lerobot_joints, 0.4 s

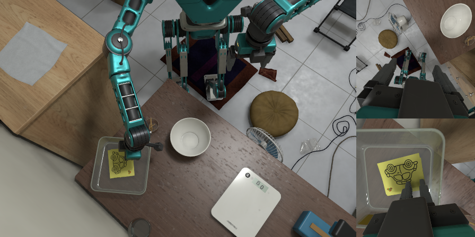R joints 90 26 -114 42 -90 78 -74, 615 -363 22, 1 -32 -95, -100 -3 0, 22. L joints 132 17 -109 82 -50 92 -121, 437 51 308, 0 0 -100, 0 -100 0, 94. Torso joints 93. Camera 850 -195 1024, -33 3 -94, 9 100 0
{"right_j1.pos": 90.2, "right_j2.pos": 26.2, "right_j3.pos": -114.4, "right_j4.pos": 41.9, "right_j5.pos": -89.8, "right_j6.pos": 78.4, "right_j7.pos": -74.2, "right_grip.pos": 23, "left_j1.pos": 131.9, "left_j2.pos": 16.9, "left_j3.pos": -108.5, "left_j4.pos": 82.4, "left_j5.pos": -50.2, "left_j6.pos": 91.8, "left_j7.pos": -120.5, "left_grip.pos": 100, "t1.pos": 93.0}

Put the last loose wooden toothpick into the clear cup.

{"right_j1.pos": 88.6, "right_j2.pos": 22.9, "right_j3.pos": -113.6, "right_j4.pos": 34.7, "right_j5.pos": -87.9, "right_j6.pos": 81.5, "right_j7.pos": -68.2, "right_grip.pos": 23, "left_j1.pos": 131.8, "left_j2.pos": 16.9, "left_j3.pos": -108.5, "left_j4.pos": 82.3, "left_j5.pos": -50.2, "left_j6.pos": 91.8, "left_j7.pos": -120.6, "left_grip.pos": 100, "t1.pos": 92.9}
